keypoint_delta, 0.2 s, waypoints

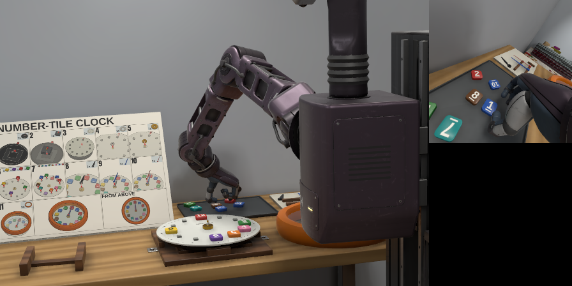R 1 468 1790, -9 97 24, 93 -1 38, 18, tips 14 18 91, 14 61 92, 5 37 63, -9 34 55, -18 33 50. Base. Camera 1276, -1 17 99, 100 4 0

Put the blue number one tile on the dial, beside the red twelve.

R497506506497499498505499501t501500501i500500500m500500500r500500500l500500500 B500500500
